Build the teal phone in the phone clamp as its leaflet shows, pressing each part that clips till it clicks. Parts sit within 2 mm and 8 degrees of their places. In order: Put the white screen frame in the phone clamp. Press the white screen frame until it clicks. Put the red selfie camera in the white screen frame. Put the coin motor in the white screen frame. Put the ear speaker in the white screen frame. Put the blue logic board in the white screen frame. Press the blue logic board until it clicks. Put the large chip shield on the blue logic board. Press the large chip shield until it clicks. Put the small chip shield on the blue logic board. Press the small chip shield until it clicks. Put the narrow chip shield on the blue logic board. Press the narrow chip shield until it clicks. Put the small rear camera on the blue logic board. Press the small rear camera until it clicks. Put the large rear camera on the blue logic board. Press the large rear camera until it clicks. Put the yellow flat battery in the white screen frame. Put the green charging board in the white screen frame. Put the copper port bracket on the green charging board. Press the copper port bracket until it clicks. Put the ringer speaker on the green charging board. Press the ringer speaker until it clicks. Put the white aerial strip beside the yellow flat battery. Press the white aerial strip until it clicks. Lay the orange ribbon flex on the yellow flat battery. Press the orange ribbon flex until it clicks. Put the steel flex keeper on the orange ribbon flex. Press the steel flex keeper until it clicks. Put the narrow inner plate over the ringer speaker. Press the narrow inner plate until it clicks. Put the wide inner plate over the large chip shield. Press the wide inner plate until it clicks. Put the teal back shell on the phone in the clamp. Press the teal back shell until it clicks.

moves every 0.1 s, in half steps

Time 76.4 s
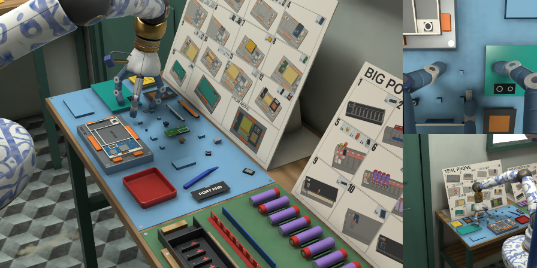C532 R462673557478597488499512599076t500454646i540523647m460523647e452582493

R494498495
R489500493
R489500493
R492498497
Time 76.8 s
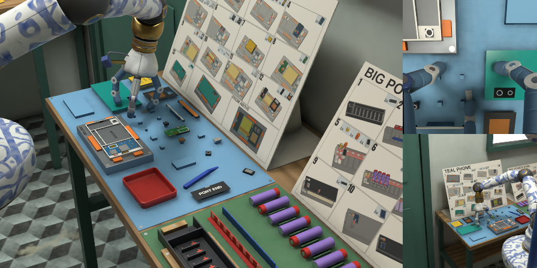C532 R460672556479597488499512599076t500454646i540523647m460523647e451581492

R496496500
R502492500
R502482500
R500474500
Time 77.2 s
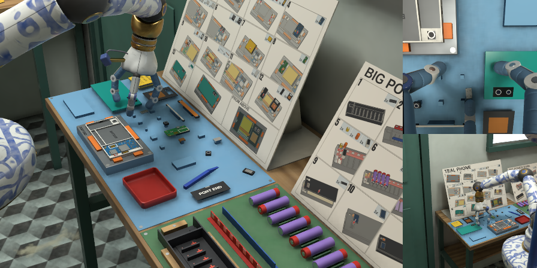C532 R460670556478597488499512599076t500454646i540523647m461523647e451580492

R500482500
hold
R500498500
hold
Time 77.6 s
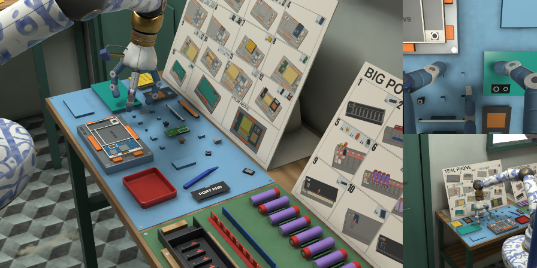C532 R460668556478597488499513599076t500454646i540523647m461523647e450579491

R498500500500496500500
R490502499500482500500
R482500500500470502500
R486500501500478502500
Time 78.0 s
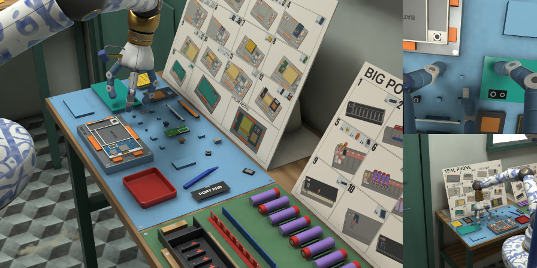C532 R458668556479597485487512598076t500454646i540523647m461523647e451579492

R494500499500492500500
hold
hold
R502508500
